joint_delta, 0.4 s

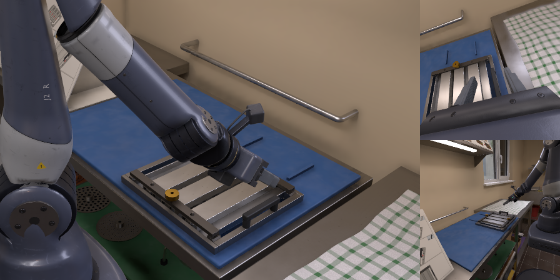R joints 29 10 130 105 23 54, 429 -110 150, 77 0 -64, 1 -100 0, 60. Torso joints 522. Base. Camera -200 -623 694, 60 61 -51, 73 -68 5

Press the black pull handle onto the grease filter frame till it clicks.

R538400509263522729500
